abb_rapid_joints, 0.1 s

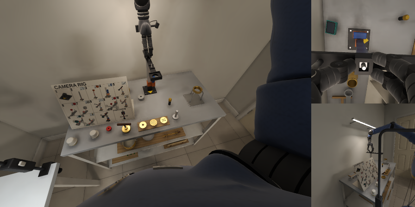R joints 131 18 -129 92 -68 41 -26, 804 -114 332, -7 -3 -100, -100 -4 7, 24, tips 0 -22 175, 15 24 179, -15 24 178. Torso joints 630. Base. Camera 131 -21 659, 60 -13 -78, -22 -98 0
MoveAbsJ [131.3,18.4,-129.3,92.2,-68.4,40.6,-25.9], vmax, fine, tool0;
g_MoveTo 23.6;
Set_thumb [0.0,-22.4,175.5];
Set_index [15.2,23.7,178.6];
Set_middle [-15.2,23.6,178.4];
Set_torso [629.6];
Set_base [0.0,0.0,0.0];

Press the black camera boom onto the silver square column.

MoveAbsJ [131.0,18.3,-129.3,92.0,-68.4,41.0,-26.2], vmax, fine, tool0;
g_MoveTo 8.6;
Set_thumb [0.0,2.3,164.6];
Set_index [15.2,1.4,170.3];
Set_middle [-15.2,2.3,170.2];
Set_base [-0.1,0.0,0.0];
